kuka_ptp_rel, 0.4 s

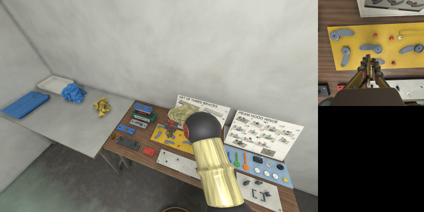R joints -46 39 25 76 0 39 30, 496 482 76, 2 1 -100, 29 -96 0, 2. Torso joints 285. Base. Camera 41 247 975, 54 41 -74, 61 -79 0

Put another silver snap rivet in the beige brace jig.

PTP_REL {A1 -3.25, A2 -11.28, A3 6.50, A4 14.42, A5 -0.11, A6 -9.58, A7 3.37}
GRIP(0.0)
